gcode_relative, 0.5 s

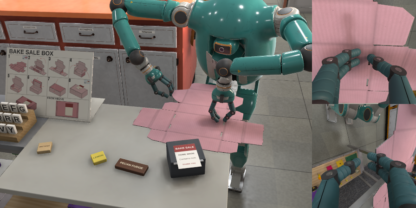R 283 -242 749, -7 63 -77, -8 77 64, 13, tips 0 -16 146, 12 15 147, -12 15 147. L 434 60 780, 1 1 -100, -10 100 1, 13, tips 0 15 146, 12 -14 147, -12 -16 147. Base. Camera 1544 290 1600, -75 -36 -55, -40 91 -5

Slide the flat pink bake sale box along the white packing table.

T1 G91 G1 X-0.6 Y1.6 Z-0.3 A-0.2 B0.6 C0.1 S13.0
T1 M100 (middle) 0.0 -1.2 -0.8
T2 G91 G1 X0.0 Y0.0 Z0.0 A0.0 B0.0 C0.0 S14.7
T2 M100 (thumb) 0.0 1.1 -0.1
T2 M100 (middle) 0.0 1.1 -0.1
